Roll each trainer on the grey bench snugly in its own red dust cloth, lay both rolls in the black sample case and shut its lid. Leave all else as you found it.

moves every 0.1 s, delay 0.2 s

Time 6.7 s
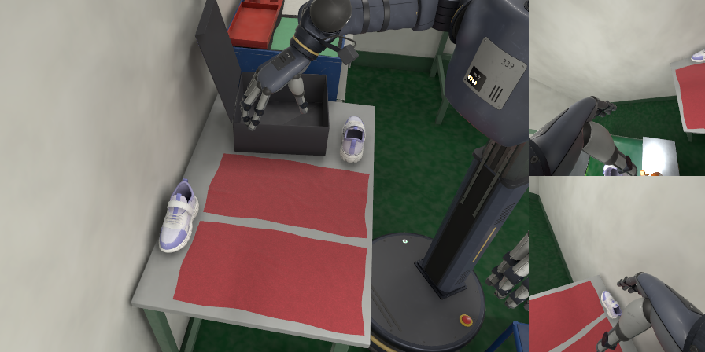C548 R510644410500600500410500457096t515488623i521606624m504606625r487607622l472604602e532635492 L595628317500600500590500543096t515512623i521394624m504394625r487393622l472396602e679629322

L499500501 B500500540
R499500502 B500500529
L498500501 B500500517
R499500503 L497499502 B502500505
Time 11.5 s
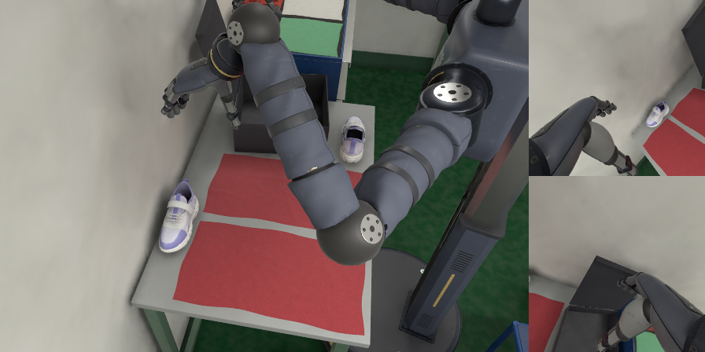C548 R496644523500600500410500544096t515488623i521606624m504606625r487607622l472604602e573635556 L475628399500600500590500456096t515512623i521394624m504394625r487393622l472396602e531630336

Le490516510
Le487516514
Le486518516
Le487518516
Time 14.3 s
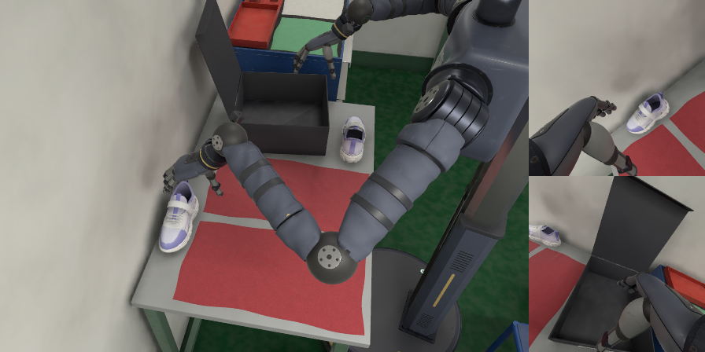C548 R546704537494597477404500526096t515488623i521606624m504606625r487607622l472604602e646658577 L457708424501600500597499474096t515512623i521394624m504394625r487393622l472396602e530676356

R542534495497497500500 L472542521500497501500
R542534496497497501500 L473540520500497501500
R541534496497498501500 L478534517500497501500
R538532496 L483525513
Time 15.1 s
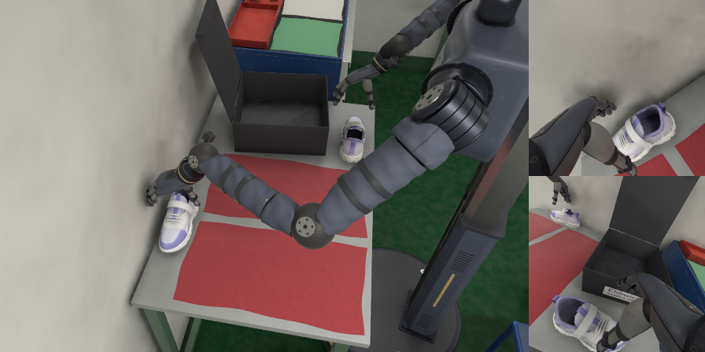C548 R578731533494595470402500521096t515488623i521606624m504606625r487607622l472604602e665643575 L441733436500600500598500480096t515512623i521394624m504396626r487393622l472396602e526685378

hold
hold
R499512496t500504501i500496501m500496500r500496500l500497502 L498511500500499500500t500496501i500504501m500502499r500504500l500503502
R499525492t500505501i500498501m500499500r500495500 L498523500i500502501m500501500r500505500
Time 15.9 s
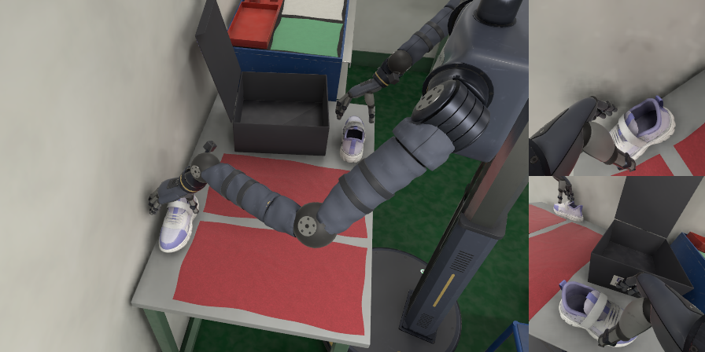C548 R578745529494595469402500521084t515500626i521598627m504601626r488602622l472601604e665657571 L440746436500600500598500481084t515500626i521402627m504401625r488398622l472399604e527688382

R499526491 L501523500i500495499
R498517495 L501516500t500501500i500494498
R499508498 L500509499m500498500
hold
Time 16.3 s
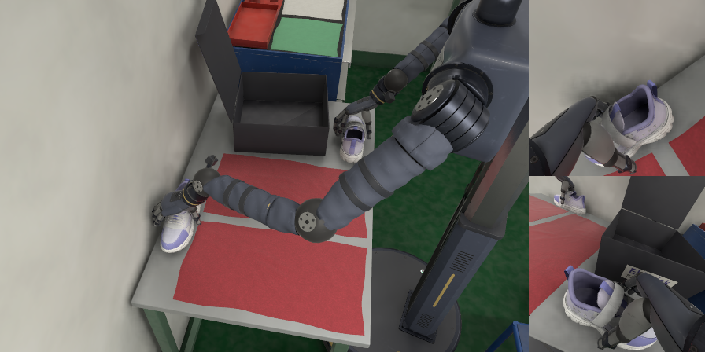C548 R577756526493595470402500521091t515493624i521597627m504601625r488602622l472601604e664667567 L441756436499600500598501481093t515508624i521400626m504400625r488398622l472399604e528690386

L500501500i501496498
R500500500 Li501495497
Li501495497
Li500494496
L499500501i500493496
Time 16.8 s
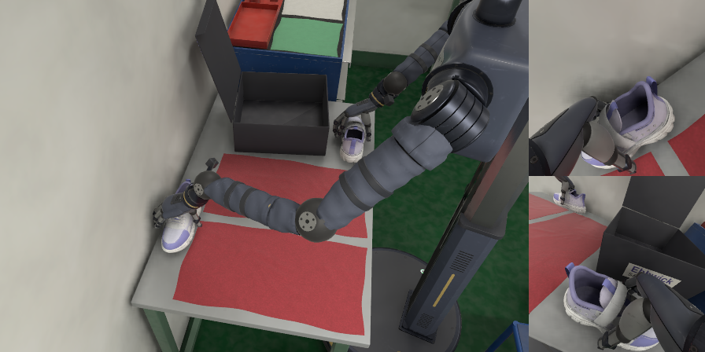C548 R577757525494595470402500521091t515493624i521597627m504601625r488602622l472601604e664667567 L441757436499600500598501481094t515508624i521400626m504399626r488398622l472399604e529690386

Li500499499m500499499
Li500503502
hold
hold
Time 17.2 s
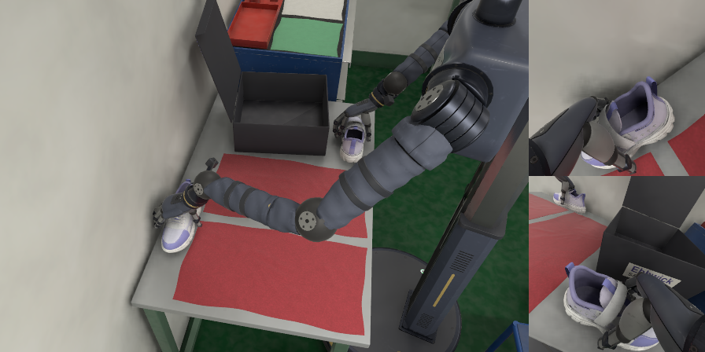C548 R577757525493595470402500521091t515493624i521597627m504601625r488602622l472601604e664667567 L441757436499600500598500481096t515508624i521394623m504399625r488398622l472399604e529690386

Rt500506500i500504498m500496500r500496500l500497502 Lt500495500i500506500m500504500r500504500l500503502
Rt500507500i500503498m500495500r500495500 Li500506500m500505500r500505500
Rt500506500m500495500r500495500l500497502 Lt500495500m500505500r500505500l500503502
Rt499500500i500503498m500495500r500495500 Lt500495500i500505500m500505500r500505500
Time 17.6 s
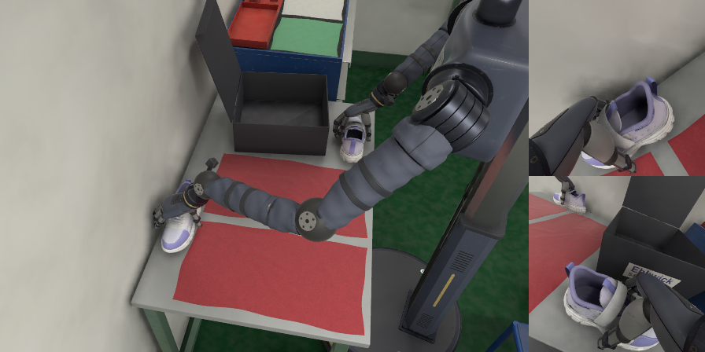C548 R577757525494595470402500521087t515496624i521596627m504599625r488599622l472600605e664667567 L441757436499600500598501481088t515505625i521402626m504402625r488400622l472400605e529690386

Rt500498500m500495500r500495500l501497501 Lt500495500i500505500m500505500r500505500l501503501
Rm500495500r500495500l500495502 Lt499500500i500505500m500505500r500505500l500505502
Ri500508498m500495500r500495500l500495502 Lt500501500i500505500m500501500r500505500l500505502
Rm500495500r500495500l500494501 L500500500t500501500i500505500r500505500l500506501
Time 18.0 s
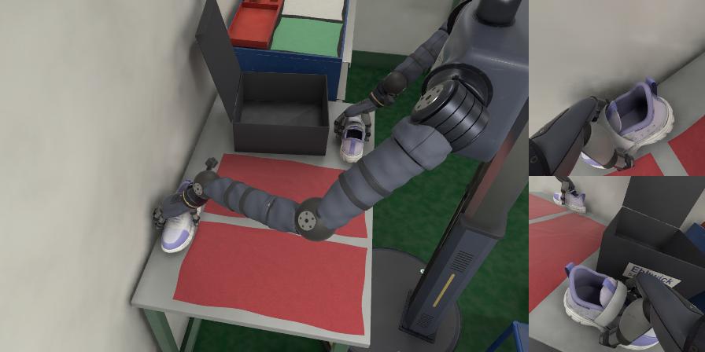C548 R577757525493595470402500521082t515497624i521595627m504592625r488593622l473594607e664667567 L440757437500600500598500481077t515500624i521408625m504407625r488407622l473406607e528690387

Rm500495500r500499500l500495500 Li500505500m500499500r500505500l500505500
Rm500495500r500501500l500497500 Li500505500r500499500l500503500
Rm500495500l499505499 Li500505500r500499500l499498499
Rt499504501m499500500r499500500l499508498 Lt499494501i500502500m500501500r500501500l499493498
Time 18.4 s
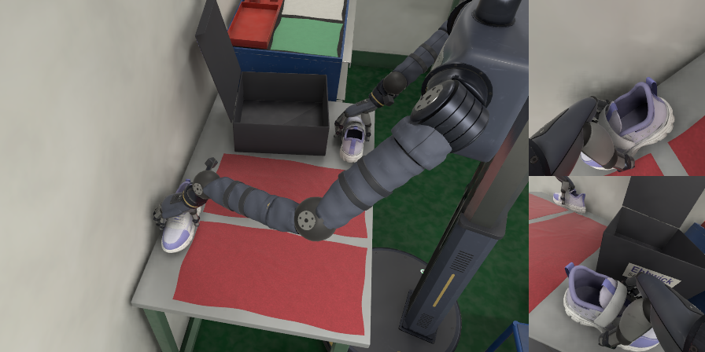C548 R577757525494595470402500521084t516496624i521603625m504586625r488589622l473584610e664667567 L440757437500600500598500481077t515503624i521414625m504408625r487411621l473416611e528690387

Rt499512501i500496501m500499499r500499500l499506498 Lt500485501i500505500m500504500
Rt500521501i500492502m500496499r500498500 Lt500477501i500509500m500506500r500503500l499495499
Rt501524500i500490502m501492499r501497500l500501500 Lt501476500i500512499m500506500r500503500
Rt500519500m500489499r500496500 Li500514499m500506500r500504500
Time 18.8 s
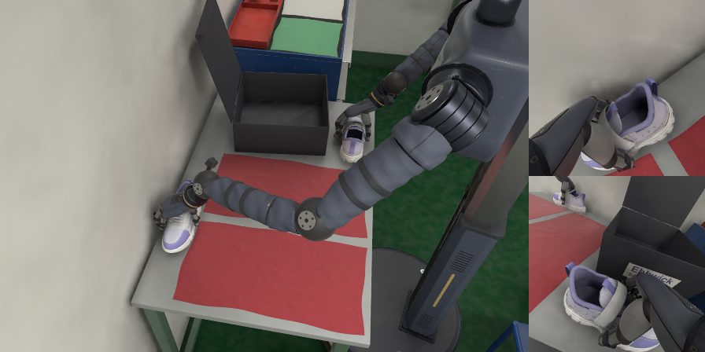C548 R577757525493595470402500521078t515500624i521600626m504587625r487590622l472590609e664667567 L440757437500600500598500481073t515500625i521415625m504410625r487411621l473412610e528690387

Rt499518499i500494501m500486498r500495500l500498501 Li499514499r500505500
Rm500485498
Ri500496500r501495500 Lt501479499i499514499m500505499r500504500
Rt498516499m501485498r501495500 Li500514499m500506500r500504500
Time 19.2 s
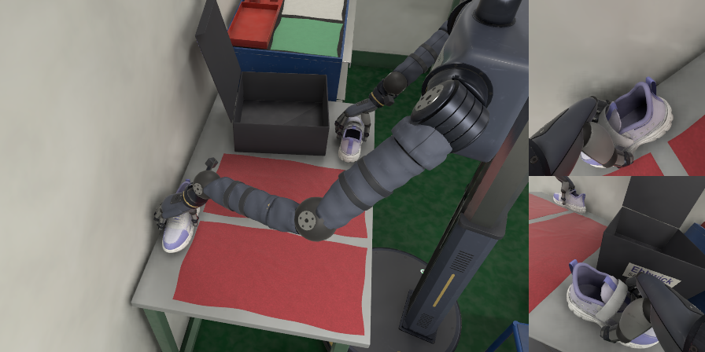C548 R577757525493595470402500521067t517507625i521591628m503587625r487589621l472590609e664667567 L440757437500600500598500481067t515496625i521417625m504412625r487413622l472411609e528690387

Rt498517499i500498500l500501500
Ri500498500m501485498r500495500 Lt501479498i500515498m500506499r500504500
hold
Rt499517498i500498499r500496500 Lt501479498i499515498m501506499r500504500
hold
Rt499518498i500498499m501486498r500496500 Lr500504500
Rt499518497i500497499m501484497r500495500 Lt501479497i500516497m500506499r500504499
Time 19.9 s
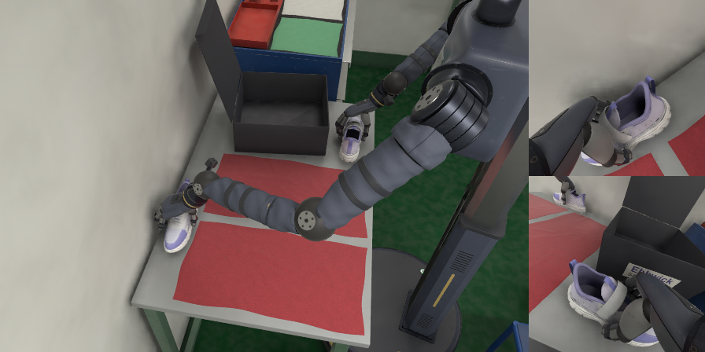C548 R577757525493595470402500521058t516510625i520585627m504582625r487584622l472589609e664667567 L440757437500600500598500481057t515491625i521421625m504417625r487417622l472411609e528690387

hold
Rt499520497i500496499m501483497r500495499 Lt501479497i500516498m500506500r500504500
Rt498520497i500496500m501482497
Rt498521497i500496500m500482497r500495499 L501498500
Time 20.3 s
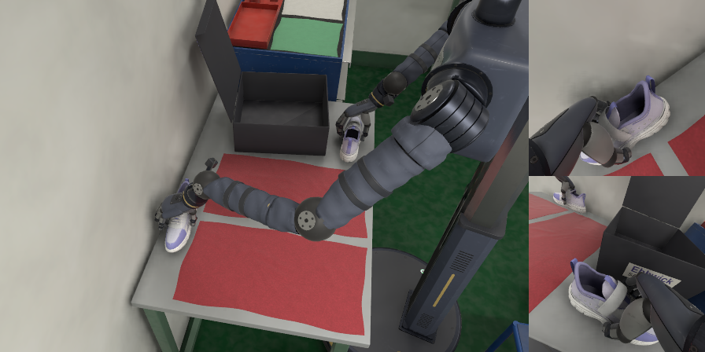C548 R577757525494595470402500521052t517513624i520581626m504580626r487581622l472589609e664667567 L440757437500600500598500481052t515488624i521423625m504420625r487421621l472411609e528690387

Lr500504500
hold
Rr500496500 Lt502477497i499516497m500506499r500504499
R500498500 L500498500
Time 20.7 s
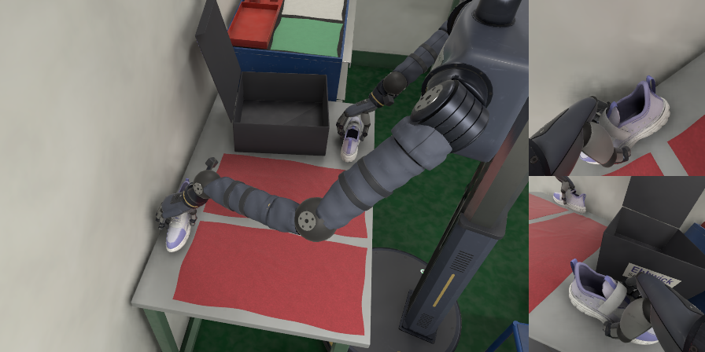C548 R577757525493595470402500521048t516515624i520579626m503577626r487579621l472589609e664667567 L441757437500600500598500481048t515487624i521425626m504422625r487423622l472411609e529690386

R500493500 L500494500
R500486498r500496500 L501487499
R501480495 L504481497
R502476486t499521496i500495499m501481495 L511480493e503497479
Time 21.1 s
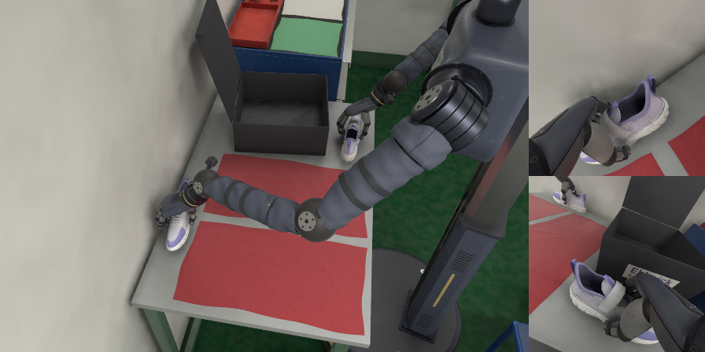C548 R577754525494595470402500521045t516517624i520578626m503576626r487577621l472589609e664666568 L441755437500600500598500481045t515485625i521426626m504424625r487425621l472411609e529690385

R503475475 L520483488t502480496i499516496m500504499r500503500
R503478463t499522496r501496499 L529488481
R504481453 L539494476
R504483447 L544499473
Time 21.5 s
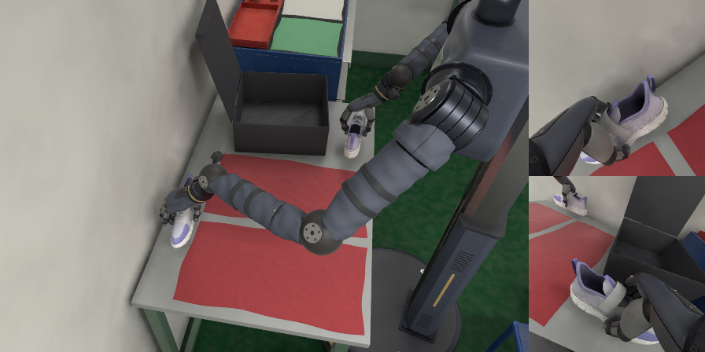C548 R578744515494595470402500521042t516517624i520576625m503574626r487575621l472589609e665665568 L448748432499600500598501481043t516484624i521427625m504425625r487426621l472411609e533689373

R505484446 L546500472
R501486449e493537475 L547500471500501499500
R493490454500499500500 L547501472
R481495463 L546502472r500503500e527482460
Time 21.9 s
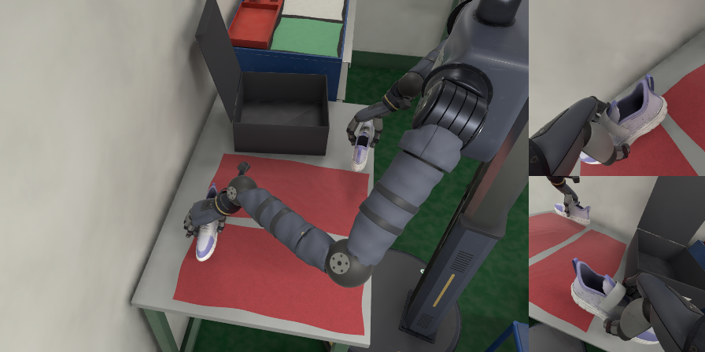C548 R579737493494595470402500521040t516519625i520575625m503573626r488574621l472589609e665680558 L468747420499600500598501481042t516483624i521427625m504425625r487426621l472411609e545688355

R468501473 L546501472e526478462
R457506481 L546501472e526475464
R450509486 L546501472
R447511489 L543503474
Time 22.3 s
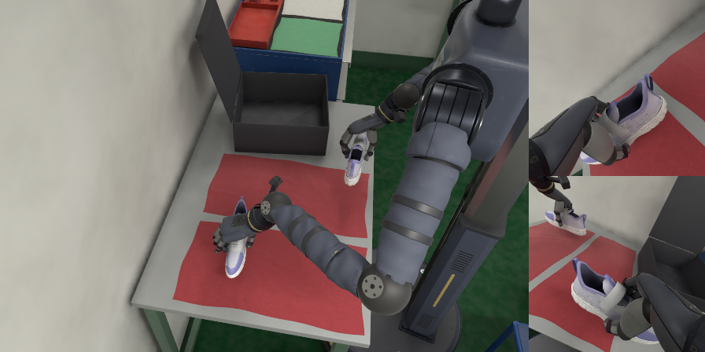C548 R567738480494595470402500520040t516519625i520575625m503573626r488574621l472589609e652695547 L488748408500600500598500480041t516483624i521428625m504425625r487427622l472411609e557679338

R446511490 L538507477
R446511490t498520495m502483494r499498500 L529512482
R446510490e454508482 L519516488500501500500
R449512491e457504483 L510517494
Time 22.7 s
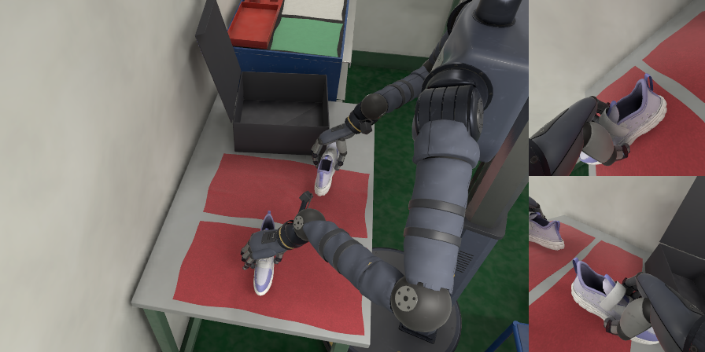C548 R544743475494595470402501520039t516519624i520575625m503573626r488573621l472589609e632704537 L504750398500600500598500480041t516483624i520428625m504425625r487427622l472411609e567671329

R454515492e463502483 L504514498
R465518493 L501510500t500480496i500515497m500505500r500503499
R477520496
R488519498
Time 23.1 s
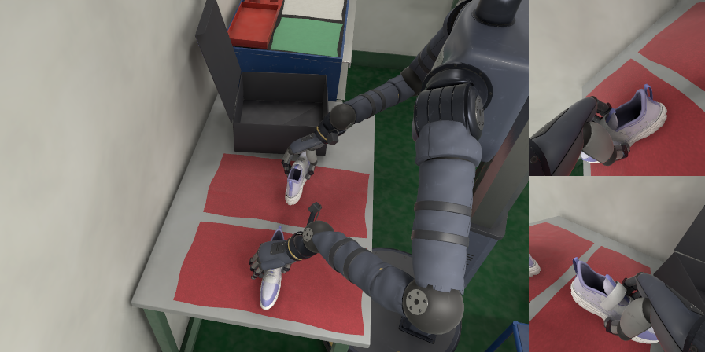C548 R524749472494595470402501520039t516520624i520575625m504573626r487573621l472589609e616705530 L506756396500600500598500479039t516482624i520429625m504427625r487427622l472411609e571673329

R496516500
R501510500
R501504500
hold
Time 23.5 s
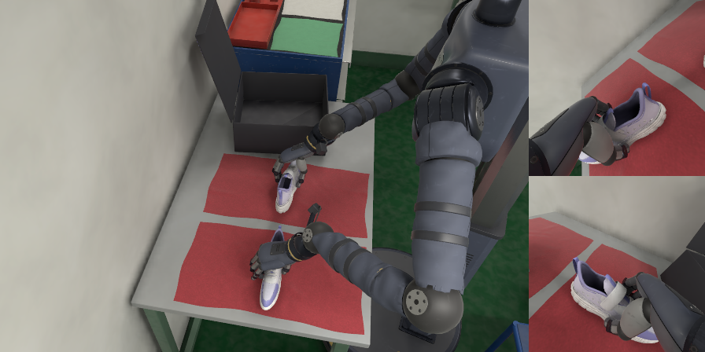C548 R521756471494595470402500520039t516520624i520575625m504573626r487573621l472589609e614706527 L507756396500600500598500479038t515482624i521430625m504428625r487427621l472411609e571673330

hold
hold
R501500500t498509498i500499500m501491497 L500501500t501490499i500507499m500501500r500501500
Rt500499500i500499500m500499500r500500501l500501500 Lt500501500i500499500m500499500r500501500
Rt500499500i500502500m500502500r500502500 Lt500501500i500498500m500498500r500498500l500499500
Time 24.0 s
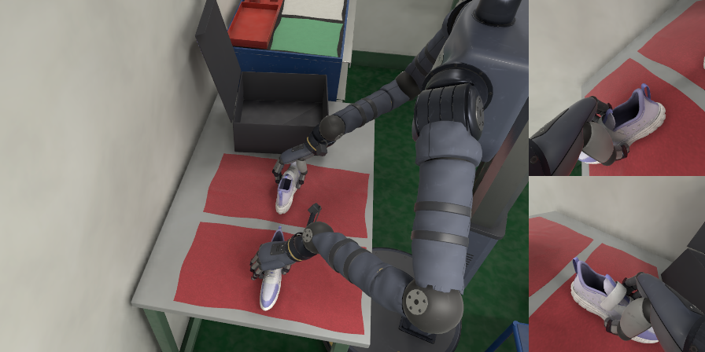C548 R521756471494595470402500520039t516520624i520575625m504573626r487573621l472589609e614706527 L506757396500600500598500479038t515482624i521430625m504428625r487427621l472411609e571673330

Rt500499500i500504500m500503500r500503500l500503499 Lt500502500i500497500m500497500r500497500l500497499
Rt500498500i500505500m500504500r500504499l500504499 Lt500503500i500497500m500496500r500496500l500496499
Rt500494500i500508500m500510499r500507500l500507497 Lt500506500i500490500m500492500r500493500l500493497
Rt499484499i500515500m500517498r500515500l501508496 Lt500515499i500480499m500485500r500485500l500490495
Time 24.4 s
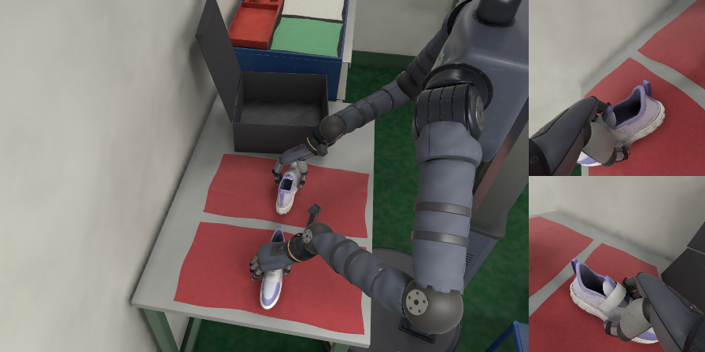C548 R521756471494595470402500520047t516516624i521578625m504577627r487577621l472592608e615706527 L507757396500600500598500479046t515486624i521426626m504425625r487424621l472409608e571673330

Rt499476499i500519500m500519499r500519501 Lt500521499i500478499m500480500r500483500
Rt499484500i500512500r501513501l500506497 Lt500514500m500484500r500485500
Rt500494500r501507500 Lt500505500r500491500l499494497
Rt500502500r500503499l499506497 Li500499500l499494497
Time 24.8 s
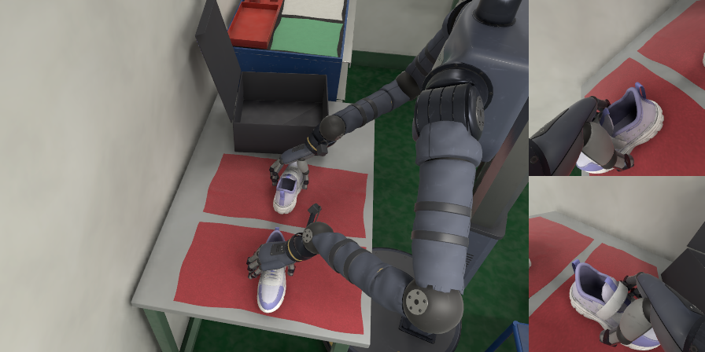C548 R521756471494595470402500520089t515493624i521598625m504597626r487596622l474596606e615706527 L507757396500600500598500479088t515506624i521403625m504404626r487406622l473402606e571673330

Rl499506497 Ll499496498
Rl499504498 Lt500499500l499500500
Rl499500500 Ll500503502
Rl499498501 Ll501504502
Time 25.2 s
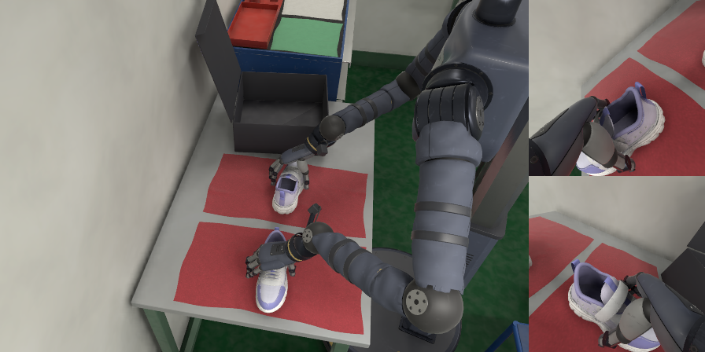C548 R521756471494595470402500520087t515495624i521598625m504598625r487598621l473601604e614706527 L507757396500600500598500479088t515505624i521402625m504402625r487402622l472397603e571673330

hold
hold
R501489504 L500488500
R501476508l500502499 L500475499
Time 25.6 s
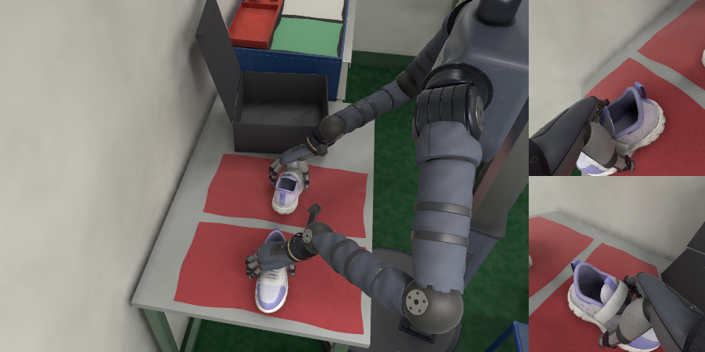C548 R521756471494595470402500520087t515495624i521598625m504598625r487599621l472597606e614706527 L507757396500600500598500479088t515504624i521402625m504401625r487402622l473403606e571673330

R502466511 L500465499l499498499e487473488
R503464512 L500461500e484468488
R502466511 L500464501e486470490
R501472509 L500471501e489475493
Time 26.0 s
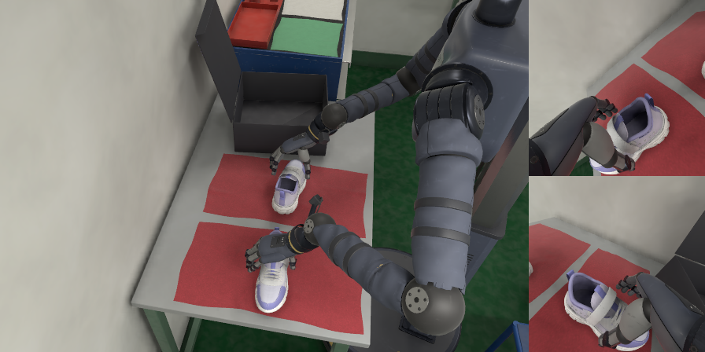C548 R522744475493595470402500520087t515496624i521598625m504598625r487599621l473597606e615704532 L506743396500600500598500479088t515504624i521402625m504401625r487402622l473403606e566663325

R501484505 L500484500e492485497
L500494500
hold
hold
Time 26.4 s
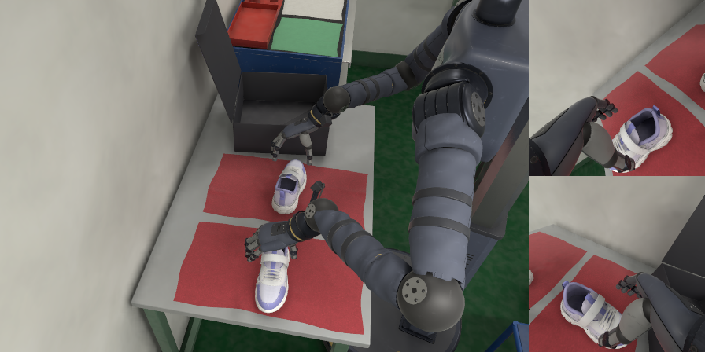C548 R522736478494595470402500520087t515496624i521598625m504598625r487599621l473597606e614702535 L507735396500600500598500479088t515504624i521402625m504401625r487402622l472403606e563656323

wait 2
B500500504
B500500518
R500500499 L500500499 B500500537
R500500498500499500500 B500500552
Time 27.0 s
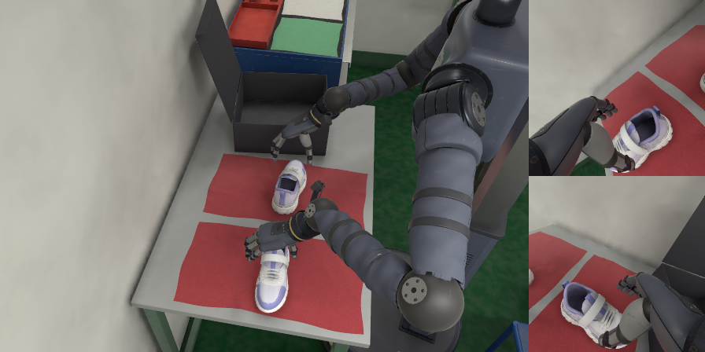C548 R522736477494595470402500520087t515496624i521598625m504598625r487599621l473597606e612702535 L507735395500600500598500480088t515504624i521402625m504401625r487402622l472403606e565656322

L501500498 B500500558
B500500554
B500500541
B500500522
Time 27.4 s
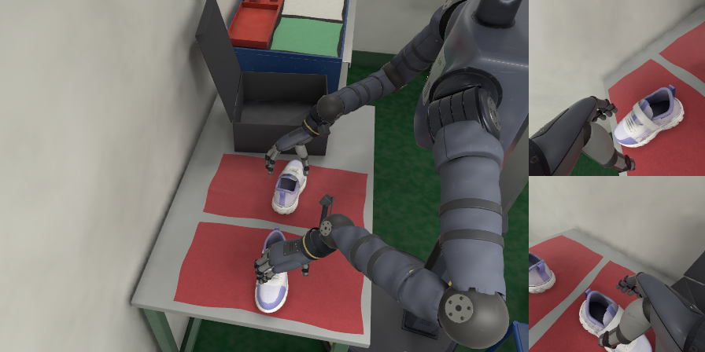C548 R518736460499595469400500504087t515496624i521598625m504598625r487599621l473597606e597702532 L515735377500600500600500495088t515504624i521402625m504401625r487402622l472403606e585655314

R500500502 L500500502
R500500502 L499500502
hold
hold
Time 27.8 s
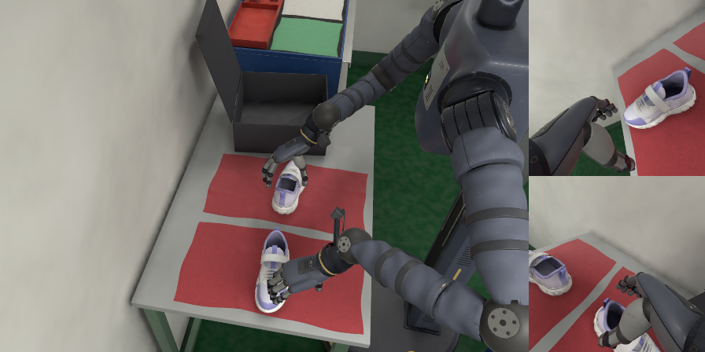C548 R517736454501595469400500498087t515496624i521598625m504598625r487599621l473597606e594702531 L519735371500600500600500501088t515504624i521402625m504401625r487402622l472403606e590656313

hold
R492496508502499500500t500506500i500495500m500495500r500494500l500495502 L494497510500503500500t500495500i500507500m500505500r500505500l500505502
R483491517504498501500 L487495522500506500500
R474487527505497501500t500505500i500496500m500495500r500494500l500496502 L480493533500509500500t500495500i500506500m500505500r500505500
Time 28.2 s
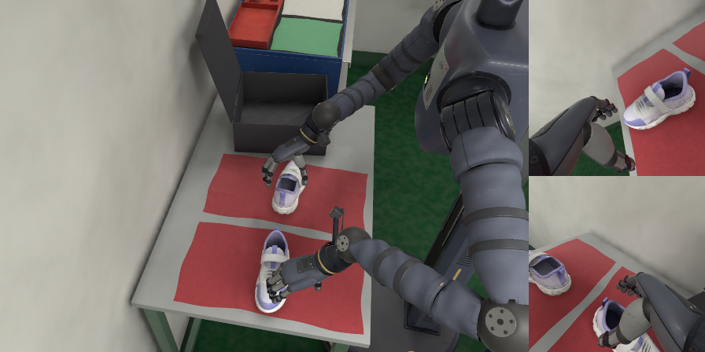C548 R517736455501595469400500498087t515496624i521598625m504598625r487598621l473597606e593701532 L519735372500600500600500500087t515504624i521402625m504402625r487402622l472403606e589657313

R470486532506497500500t500504500i500496500m500495500r500496500 L476491540500512500500t500495500i500503500m500505500r500505500
R467486535507497501500t500504500i500499500m500499500 L474489545500513500500t500497501i500503501m500501500
R467491534508496501500t500511501i500495501m500498500 L473489546500514500500t500490501i500506501m500502500
R467501534508496501500t500503500i500499500 L473488547501514500500t500497500i500502500
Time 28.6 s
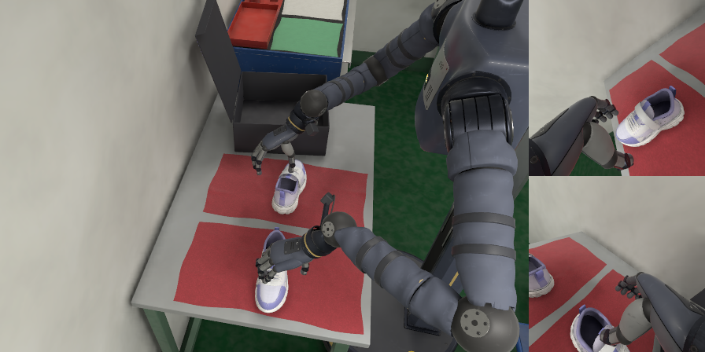C548 R506731467501597477400500494073t515503624i520591626m504591625r487591621l473591609e585695537 L510732387500600500599500485073t515497624i521410625m504409625r487409622l473410609e580670320

R468512533507496501500t500508500i500495500m500496500 L473489547501514501500t500491500i500505500m500503500
R470523531506497501500t500495500i501501500m500499500 L473494546501514501500t501485499i500507500m500506500
R472531530506497501500t500495500i501501500e489492500 L473500545500513500500t500505500i500497500m500501500
R473533528506497502500 L474508544500513500500
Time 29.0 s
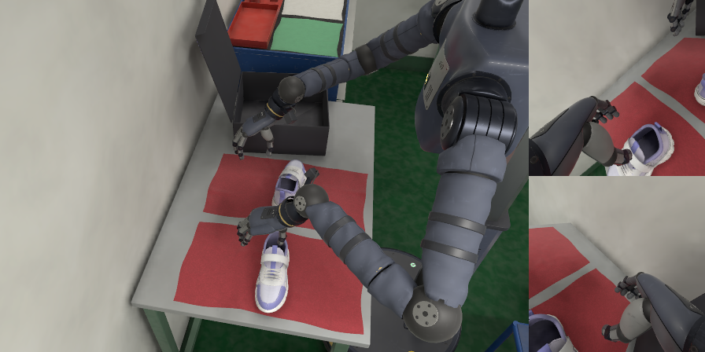C548 R492733482501599488401499487062t515511625i520587626m504589625r487590621l473591608e579689540 L499728407500600500594500465061t515489625i521415626m504411625r487410622l473410609e566682334

R474532526506497502500 L475516543501513501500
R479527522505498501500 L475521542501512501500t500504499
R485520516504498501500 L475524541501512500500
R492511509 L475525541501512501500
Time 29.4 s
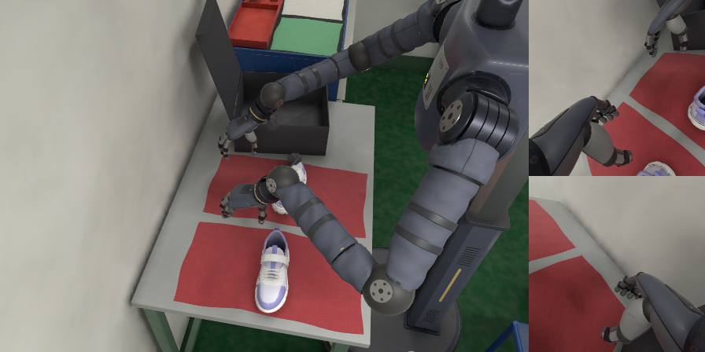C548 R480747494500600497401499483069t515505625i521589626m504589625r487590621l473591608e573687537 L487732426500600500585500447069t515495625i521411626m504411625r487410622l473410609e554689350

L476525541501512501500
L477524541500512501500
L478523538500511501500
L481519531501509500500
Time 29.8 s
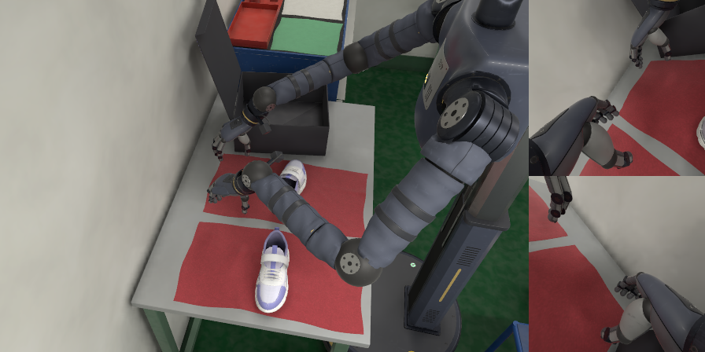C548 R477751497499600500402499482069t515505625i521589626m504589625r487590621l473591608e572686536 L477743444500600500574500433069t515495624i521411626m504411625r487410622l473410609e544691368

L486515523501506500500
L492509512501503501500
hold
hold
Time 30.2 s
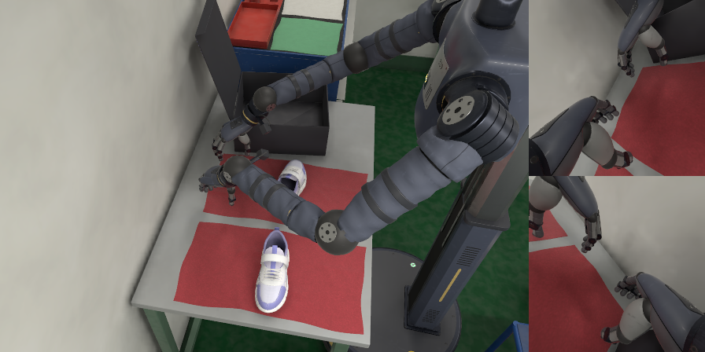C548 R477751497499600500402499482069t515505625i521589626m504589625r487590621l473591608e572687536 L469750457500600500565500424069t515495624i521411626m504411625r487410622l473410609e538690381

hold
hold
hold
hold
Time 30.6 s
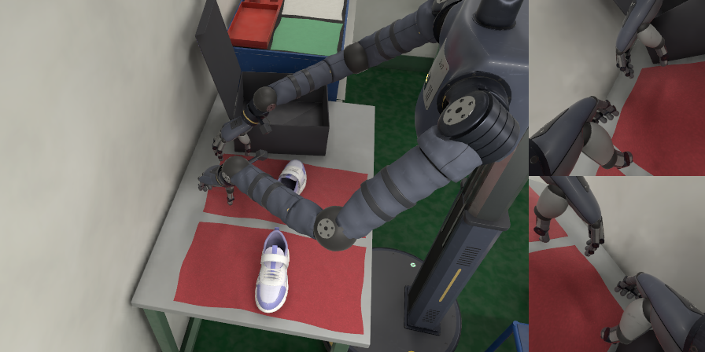C548 R477750497499600500402499482069t515505625i521589626m504589625r487590621l473591608e572687536 L469751457499600501565501424069t515495624i521411626m504411625r487410622l473410609e538690380

hold
L501500499
hold
L500501499
hold
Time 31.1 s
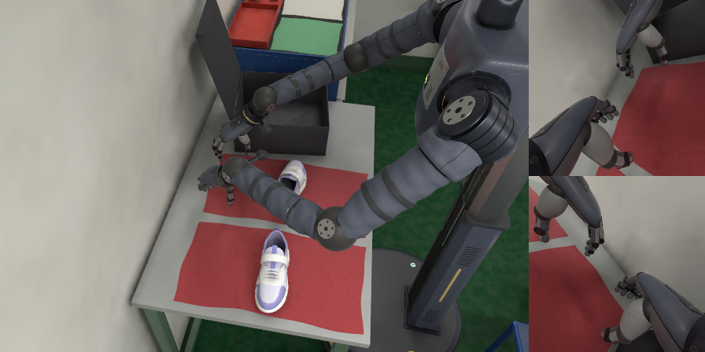C548 R477751497499600500402499482069t515505625i521589626m504589625r487590621l473591608e572687536 L469751457499600501565501424069t515495624i521411626m504411625r487410622l473410609e538690380

hold
hold
R499505499 L500505499
R498512498 L499511499
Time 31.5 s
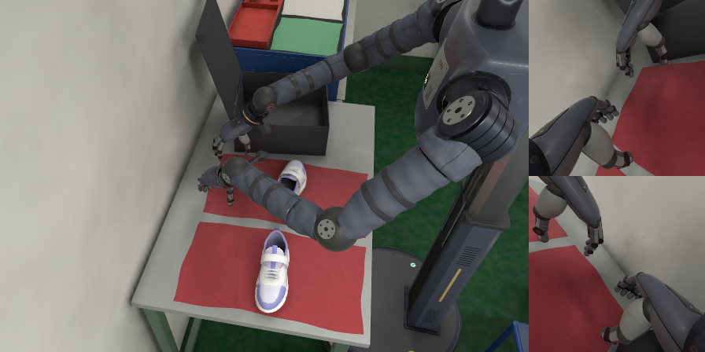C548 R477751497499600500402499482069t515505625i521589626m504589625r487590621l473591608e572687536 L469751456499600501565501424069t515495624i521411626m504411625r487410622l473410609e538690380

R498516498 L498516498
R498518499 L498517498
R499517498 L499517499
R500515499 L500515500
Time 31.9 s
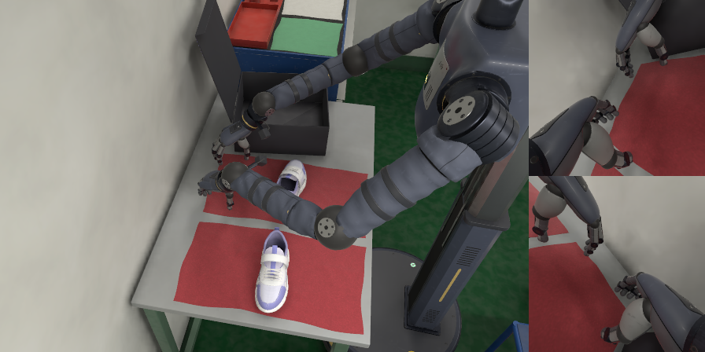C548 R476757497499600500402499482069t515505625i521589626m504589625r487590621l473591608e571688533 L469757456499600501565501424069t515495624i521411626m504411625r487410622l473410609e539691382

R501511500 L500512500
R501509500 L500509500
R500505500
L501504499m500499500
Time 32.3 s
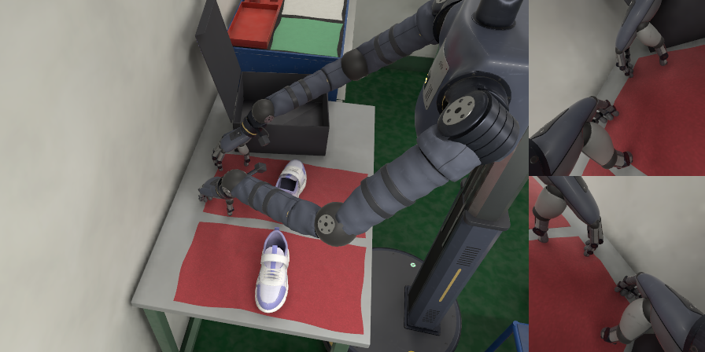C548 R476761496499600500402499482070t515504625i521589626m504589625r487590621l473591608e571689530 L468762456499600501565501424071t515497624i521411626m504411625r487410622l473410609e539691385

hold
hold
Rt500505500i500497500m500495500r500494500l500494501 L501504500t501493500i500504500m500505500r500505500l500504500
R502503500 Ll500504500
R502503499i500497500m500495500r500495500l500495500 L502503501i500504500m500505500r500505500l499503500
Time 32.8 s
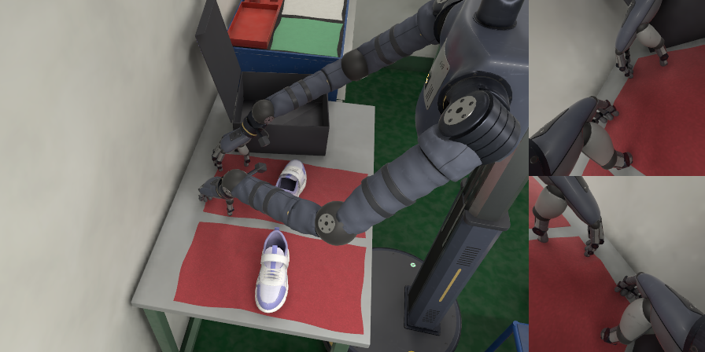C548 R476761496499600500402499482070t515504624i521589626m504589625r487590621l473591609e570689530 L468762456499600501565501424070t514496624i521411626m504411625r487411622l473410609e539691385

R502503499t501505500i500497500m500495500r500495500l500496500 L503503501t501494500i500504500m500505500r500505500l499499499
R502502499i500496500m500495500r500495500l500496500 Lt501494501i500504500m500505500r500505500l499497498
R503502499t501505500m500495500r500495500l500495500 L502503500i500504500m500505500r500505500l499495498
Rt501505500i500496500m500495500r500495500l500496500 L503503501t501495500i500505500m500505500r500505500l499492498
